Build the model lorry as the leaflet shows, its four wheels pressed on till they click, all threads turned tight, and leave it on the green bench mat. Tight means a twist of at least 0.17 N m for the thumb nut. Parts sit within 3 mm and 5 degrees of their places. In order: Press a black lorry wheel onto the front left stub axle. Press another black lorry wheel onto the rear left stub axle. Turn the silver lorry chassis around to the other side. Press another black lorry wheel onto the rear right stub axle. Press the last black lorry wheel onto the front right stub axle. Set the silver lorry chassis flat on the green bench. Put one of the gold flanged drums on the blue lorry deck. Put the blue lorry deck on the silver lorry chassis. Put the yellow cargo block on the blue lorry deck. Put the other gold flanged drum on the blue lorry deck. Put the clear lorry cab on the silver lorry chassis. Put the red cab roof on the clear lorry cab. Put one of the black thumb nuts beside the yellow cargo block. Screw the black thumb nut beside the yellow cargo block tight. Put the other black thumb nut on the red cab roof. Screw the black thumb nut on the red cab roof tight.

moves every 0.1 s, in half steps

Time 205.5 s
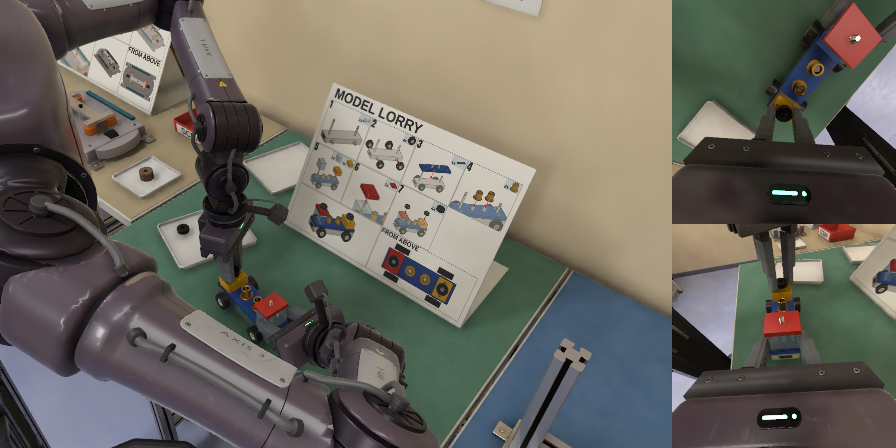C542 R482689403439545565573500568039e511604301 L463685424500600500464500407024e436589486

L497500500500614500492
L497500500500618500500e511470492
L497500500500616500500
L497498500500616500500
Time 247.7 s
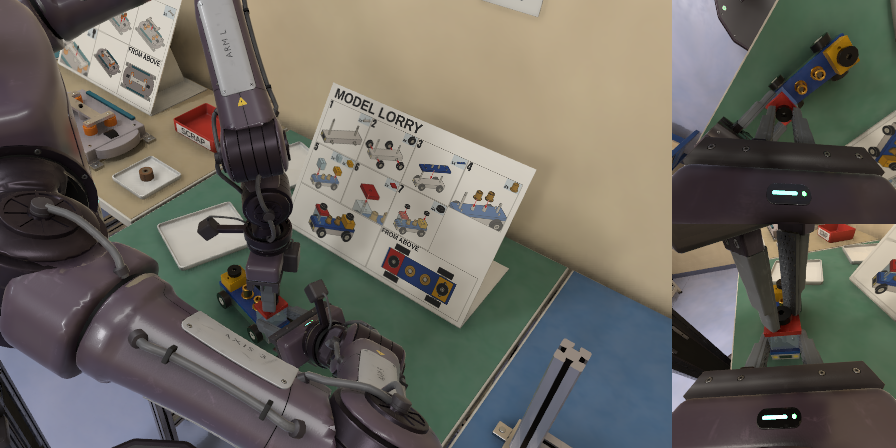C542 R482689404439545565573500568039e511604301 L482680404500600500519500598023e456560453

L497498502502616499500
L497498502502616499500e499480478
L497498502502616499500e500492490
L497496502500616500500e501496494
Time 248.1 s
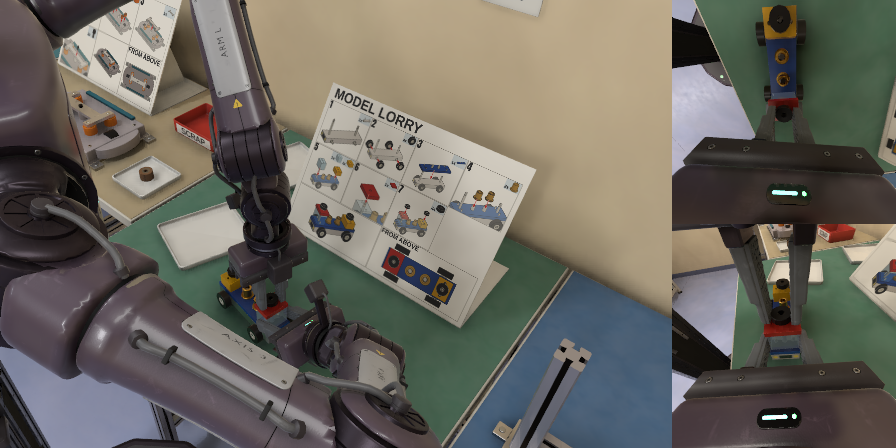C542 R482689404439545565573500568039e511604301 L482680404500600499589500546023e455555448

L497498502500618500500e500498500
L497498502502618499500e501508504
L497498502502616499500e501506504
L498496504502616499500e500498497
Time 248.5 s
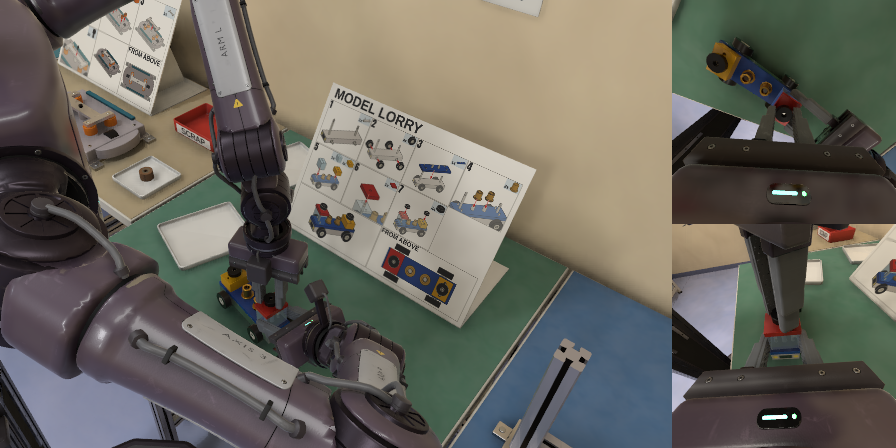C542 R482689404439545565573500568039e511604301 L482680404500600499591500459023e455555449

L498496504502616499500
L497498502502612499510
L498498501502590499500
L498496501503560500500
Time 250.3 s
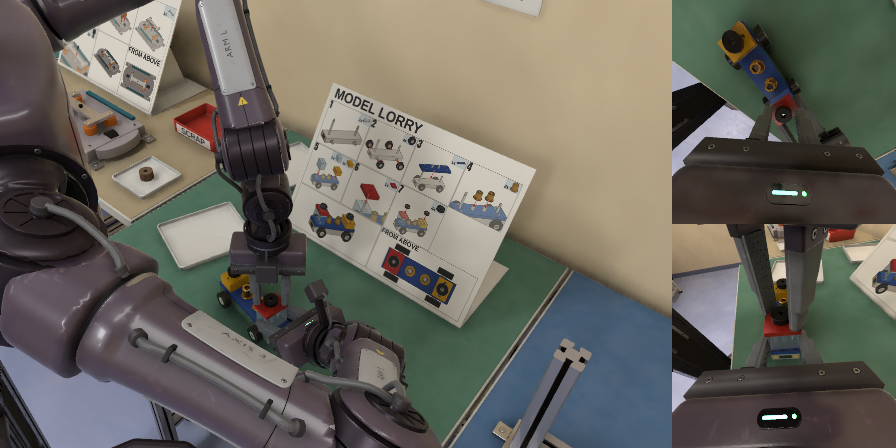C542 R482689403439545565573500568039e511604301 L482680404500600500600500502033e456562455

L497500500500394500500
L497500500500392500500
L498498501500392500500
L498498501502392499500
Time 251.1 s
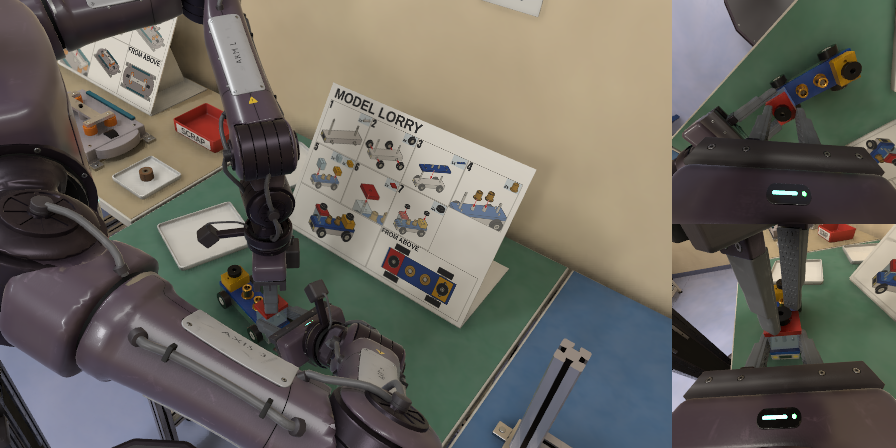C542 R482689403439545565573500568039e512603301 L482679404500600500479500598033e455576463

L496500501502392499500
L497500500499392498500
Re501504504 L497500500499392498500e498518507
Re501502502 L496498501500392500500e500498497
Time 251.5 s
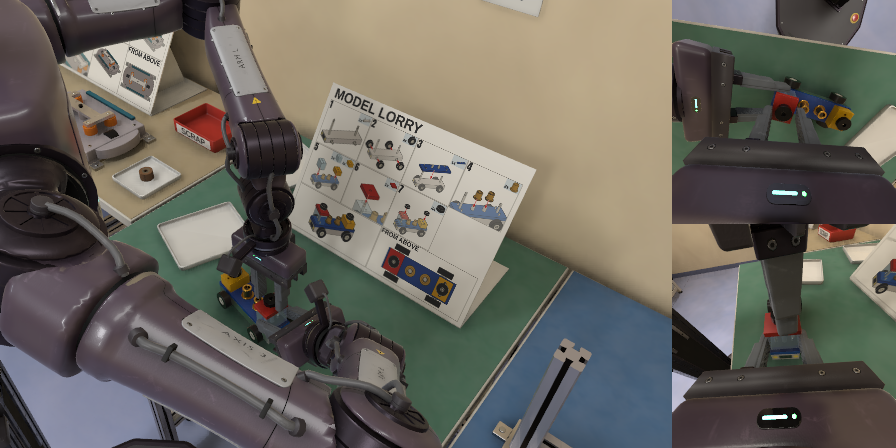C542 R482689403439545565573500568039e511604301 L482680404500600500413500549033e454582466

L497498500500394500500
Re501502504 L497498500500394500500e502500499
Re501500504 L497498502500392500500e502496499
Re501502504 L498500501500392500500e502494496
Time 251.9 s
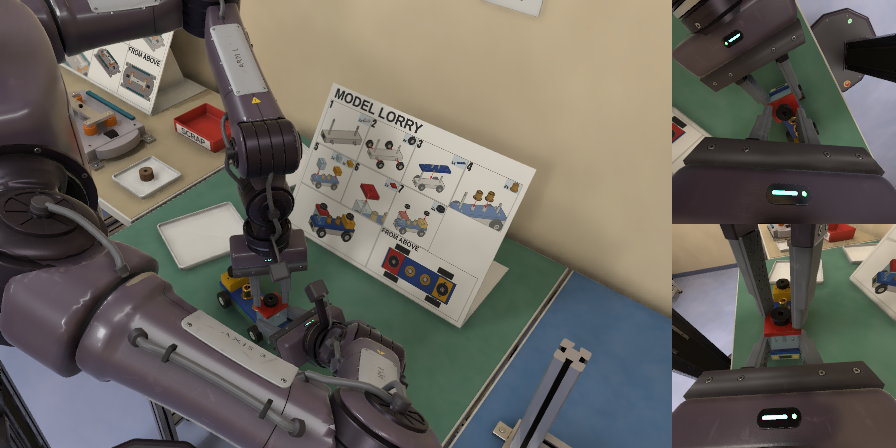C542 R482689403439545565573500568039e511604301 L482679404500600500405500470033e454582466

L497500500500392500500e500504500
L497498500500396500484e500508503
L496498501500416500500
L497498502500442500500e500506503
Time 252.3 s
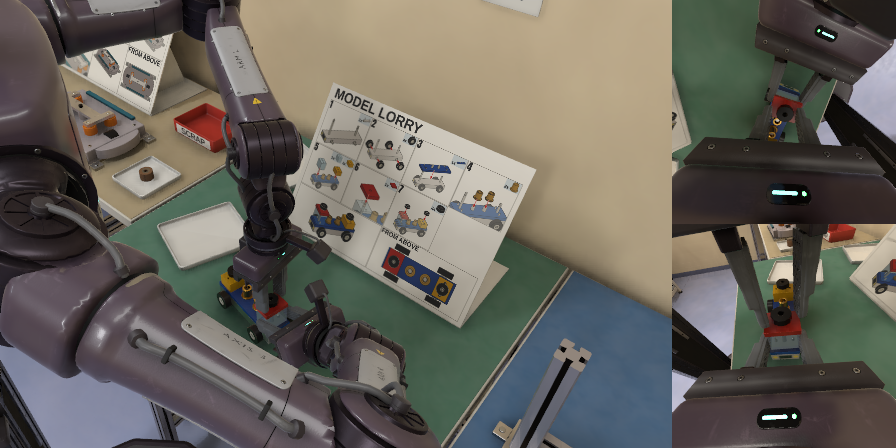C542 R482689403439545565573500568039e511604301 L482679404500600500452500412028e454584466

L497500502500470500500
L497500502500498500500
L497500502500548500500
L497500502500596500492
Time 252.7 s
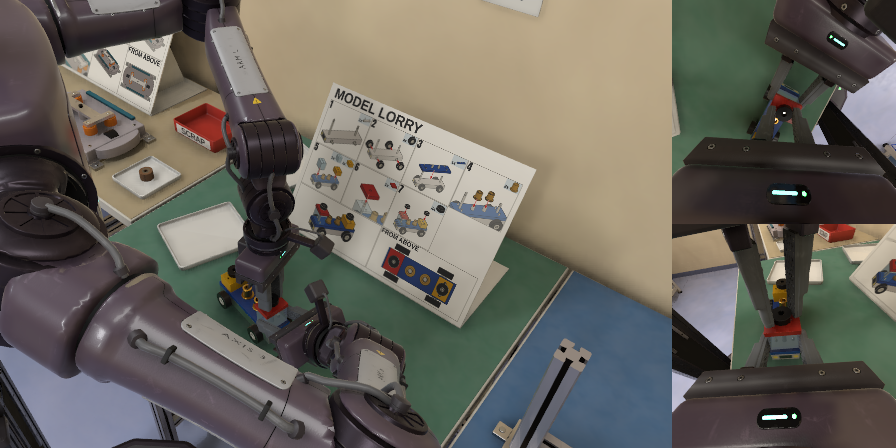C542 R482689403439545565573500568039e511604301 L482679404500600500449500414023e454583466

L497500502500614500500e506466485
L497500502500618500500
L497500502500618500500
L497500502502616499500e505466484
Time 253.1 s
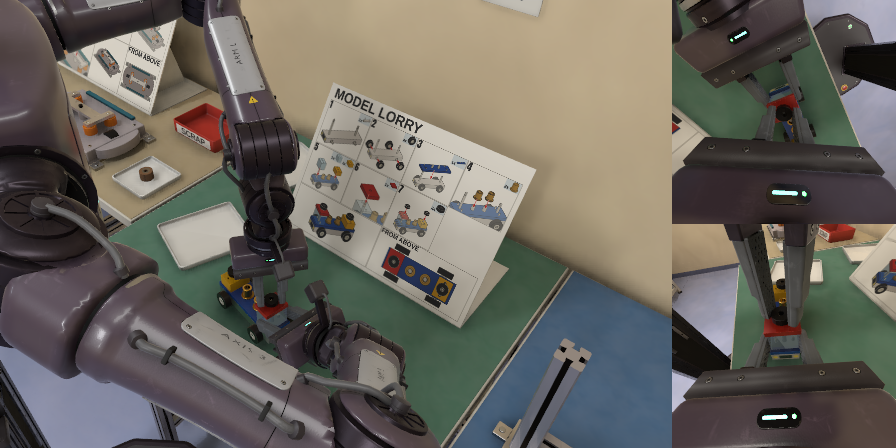C542 R482689403439545565573500568039e511604301 L482679404500600500403500474023e455576463

L497500502502616499500
L497500502500616500500
L496500501500618500500e503462478
L496500501502618499500
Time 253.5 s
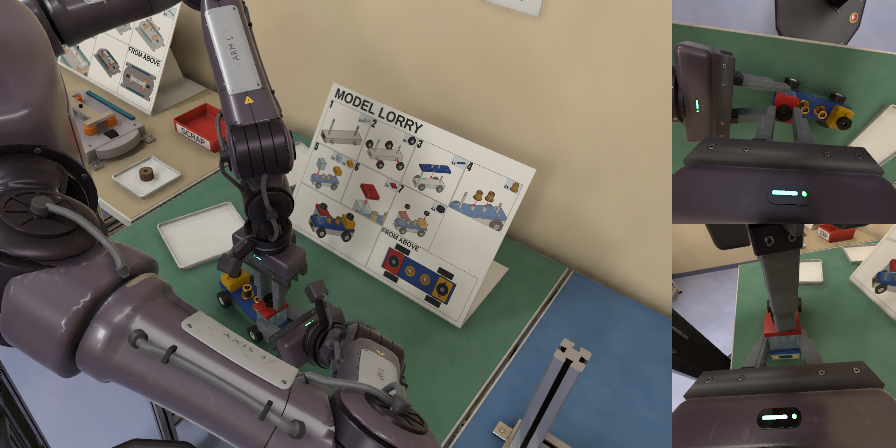C542 R482689403439545565573500568039e511604301 L482680404500600500427500568023e456568459

L497498502502616499500
L497498502500616500500e501464472
L497498502500616500500
L497498502502618499500
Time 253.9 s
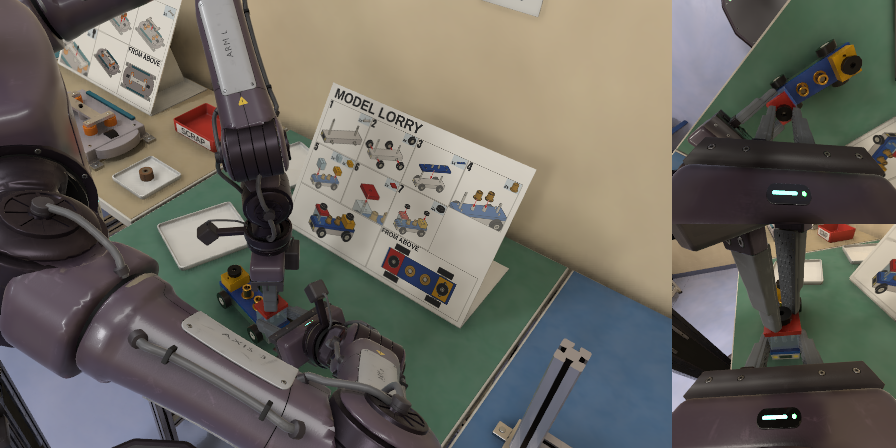C542 R482689403439545565573500568039e511604301 L482680404500600499507501600023e456560453

L495498504502618499500e500466463
L495498504502616499500e499480476
L495498504503616500500e501496492
L495498504501618502500e501498492
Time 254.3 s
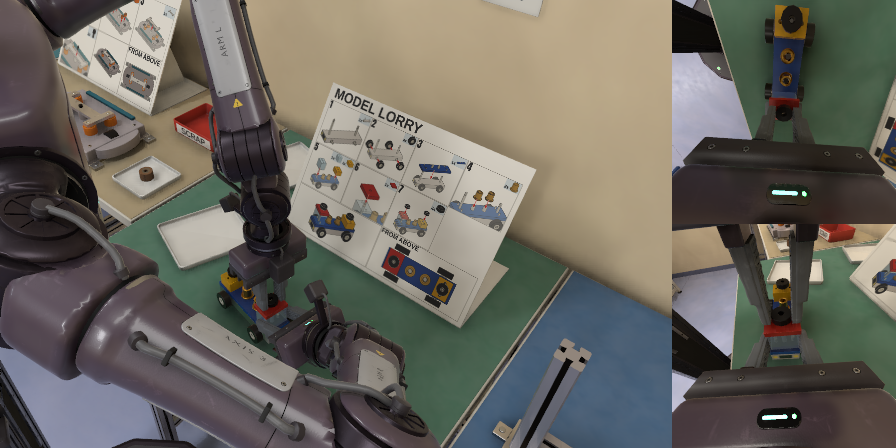C542 R482689404439545565573500568039e511604301 L482680403500600500582500557023e455555449

L498498504500618500500e500498497
L497498502502618499500e502502499
L498498501502618499500e502500496
L497498500500620500500e500498497
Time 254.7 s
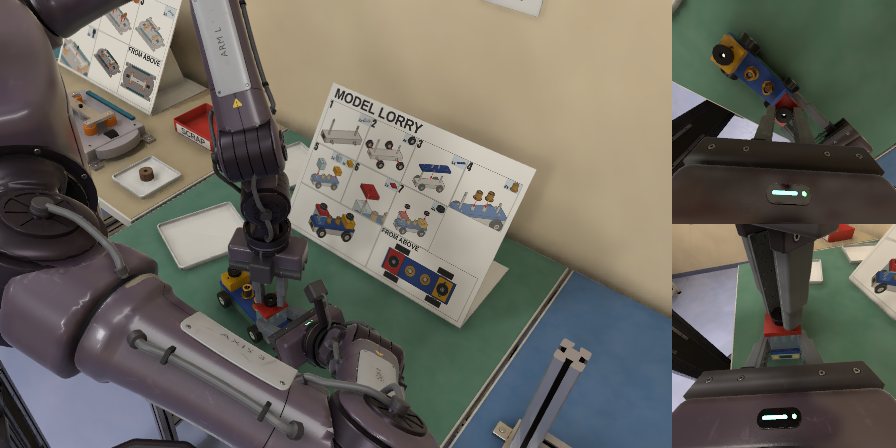C542 R482689404439545566574500568039e511604301 L482680404500600500596500471024e456555448

L497498500500618500500
L496498498500614500500
L496498501500586500500
L496498501500554500500
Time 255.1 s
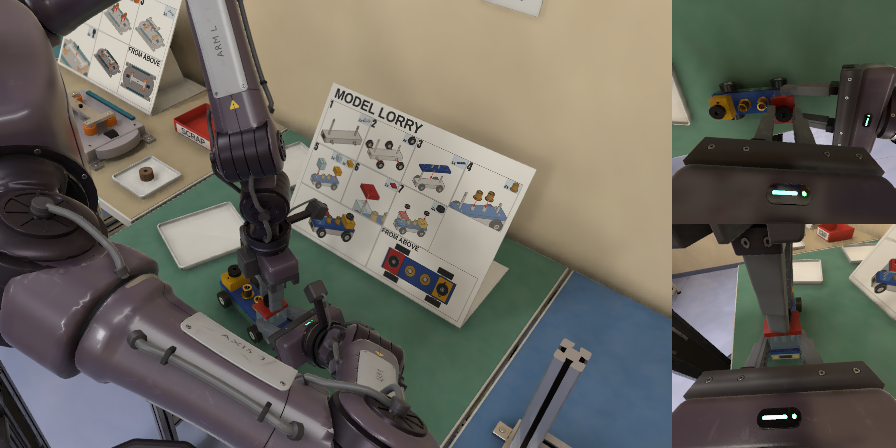C542 R482689403440545566574500568039e511604301 L482680404501600500552500414024e455551444

L497498502501532502500
L497498502501518502500
L497500502500508500500
hold
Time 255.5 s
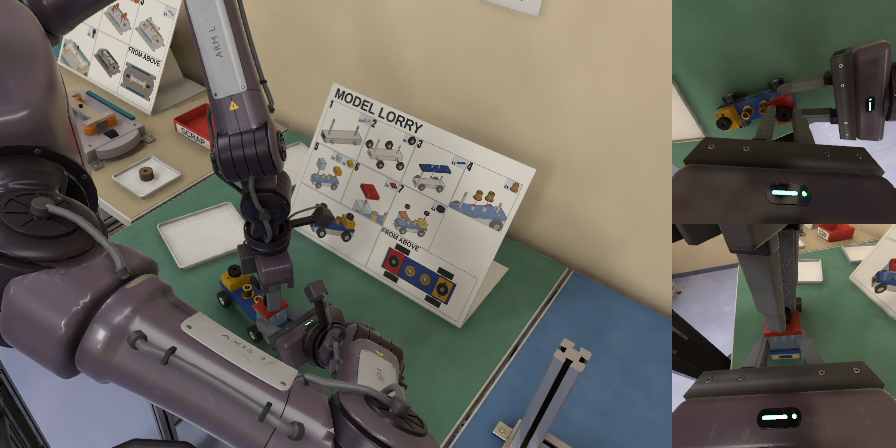C542 R482689404439545566574500568039e511604301 L482680404500600500532500405023e455550442

L497498502500502500500
hold
L497500502500500500510
hold
hold
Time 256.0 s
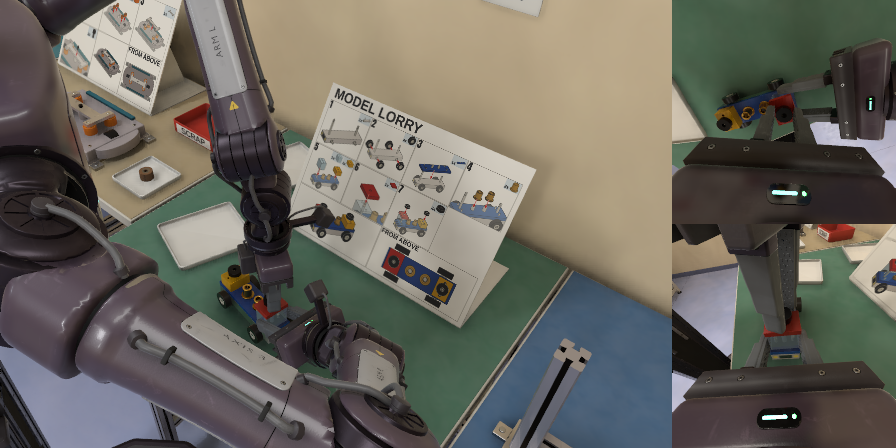C542 R482689404439545566573500568039e511604301 L482680404500600500532500405033e455550442

L496498501
L497498500
hold
hold
L497498500500450500500
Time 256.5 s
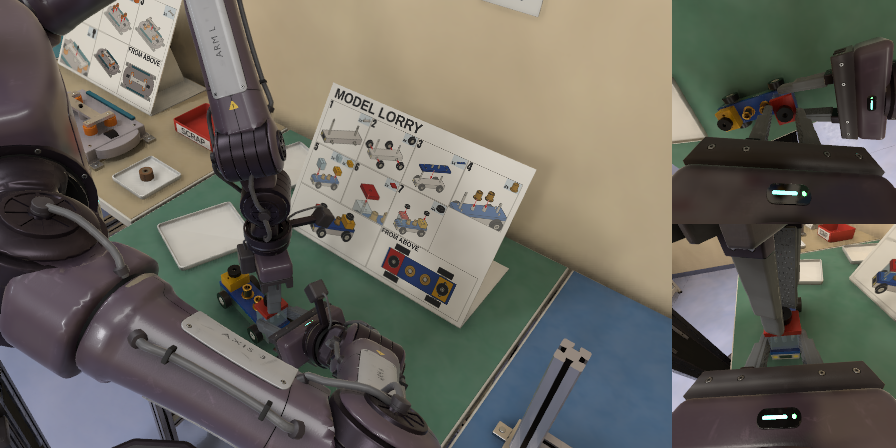C542 R482689403439545565573500568039e511604301 L482680404500600500537500407033e455550442

L497498500500402500500
L498500501500386500500
L497500502500388500484
L496498501502412499500
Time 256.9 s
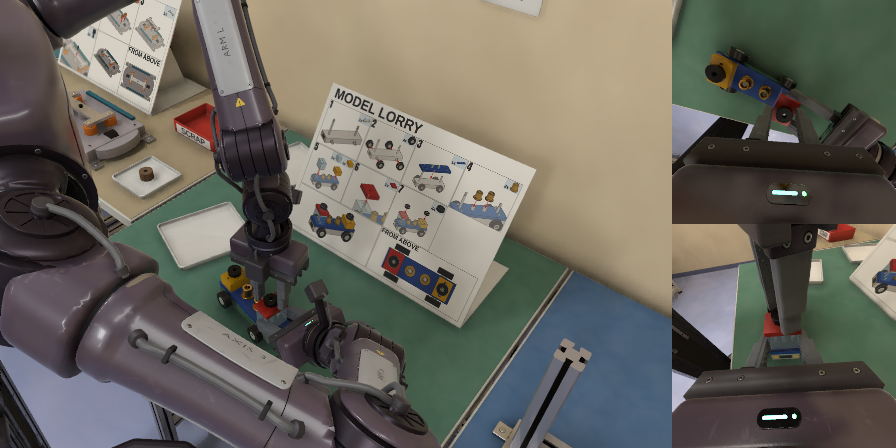C542 R482689403439545565573500568039e511604301 L482680404500600500594500465033e456557450

L497498500502440499500
L497498500500468500500
L497500500500496500500
L497500500499532498500
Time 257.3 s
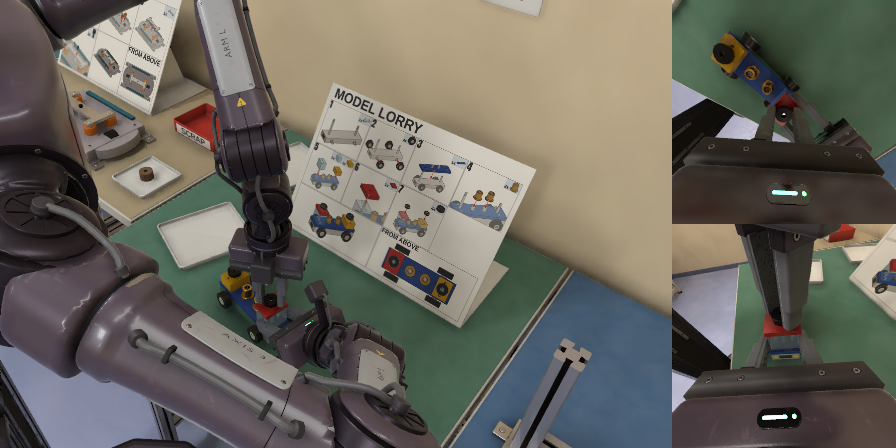C542 R482689403439545565573500568039e511604301 L482680404500600500598500480024e456559452

L496500501499564498500
L497500502500578500500
L496498501501580502500
L496498501500580500492
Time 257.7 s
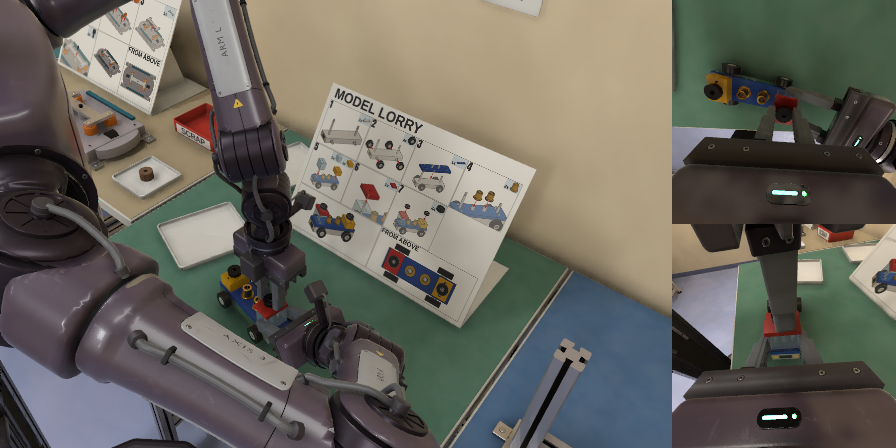C542 R482689403439545566573500568039e511604301 L482680404500600500571500430024e456555448

L496498501500576500500
L497498502500562500500
L497498502500546500500e499486476
L497498502500530500500
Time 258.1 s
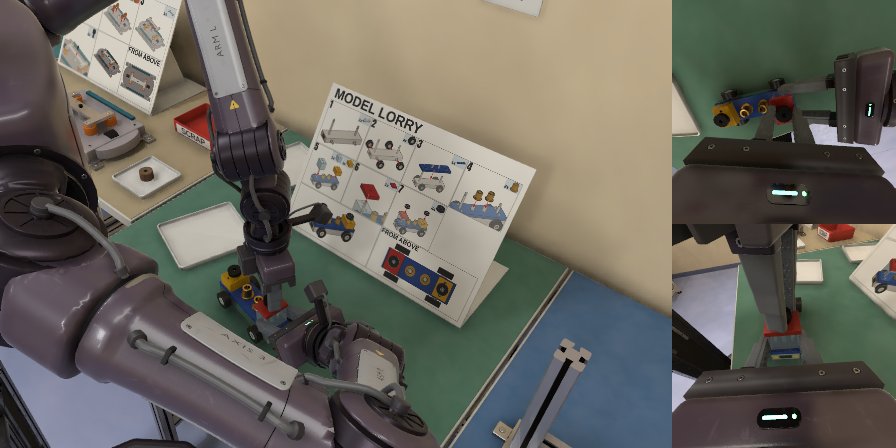C542 R482689403439545565573500568039e511604301 L482680404500600500537500407024e455550443

L497498502500518500500
hold
L497498502502504499500
hold
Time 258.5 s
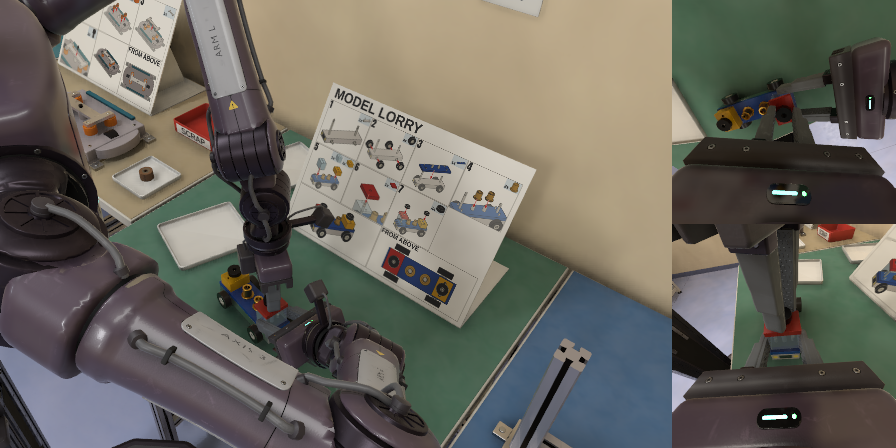C542 R482689403439545566573500568039e511604301 L482680404501600500531500405023e455550442

hold
L497498502501500502510
hold
hold
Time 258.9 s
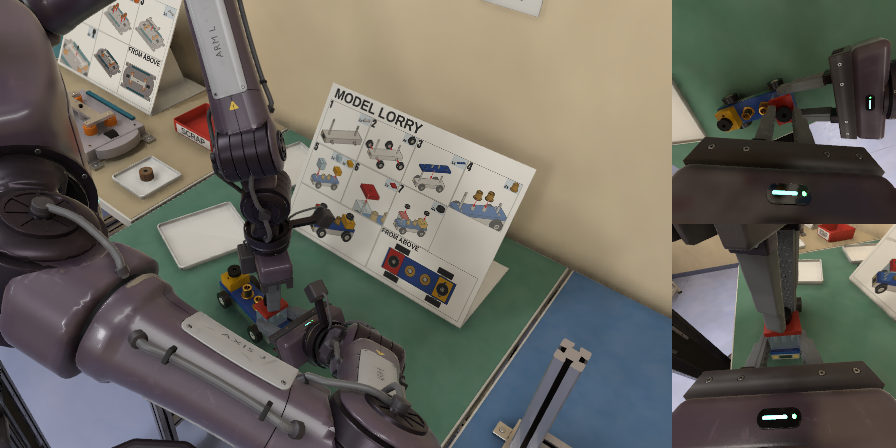C542 R482689404439545565573500568039e511604301 L482680404500600500531500405023e455550442

hold
hold
hold
L497500500
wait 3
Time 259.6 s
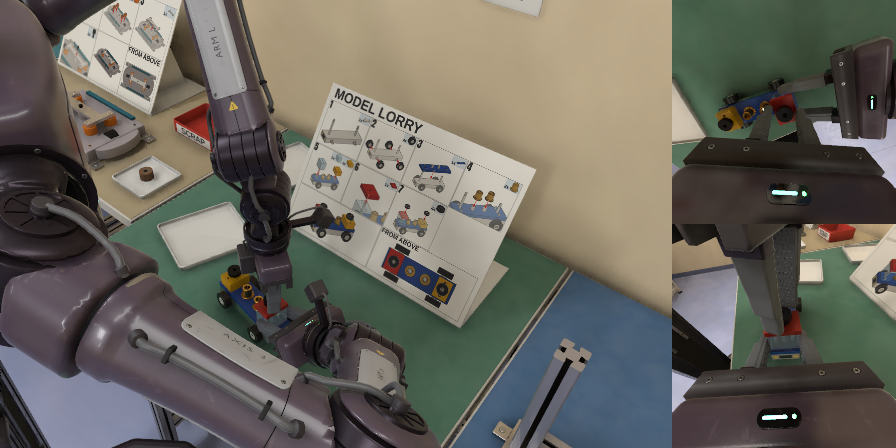C542 R482689403439545565573500568039e511604301 L482680404500600500531500405033e455550442

R497498500500500500517 L497482500
L496460501
L489440506
L481426512
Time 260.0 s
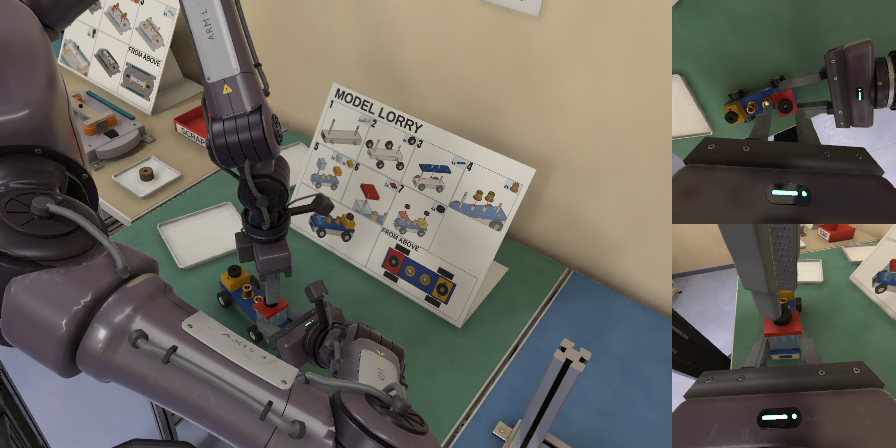C542 R482689403439545565573500568039e511604301 L481672404500600500531500405033e451544443

L475422516
R499498498 L470426520
R507492490 L473440520
R519484478 L481456514
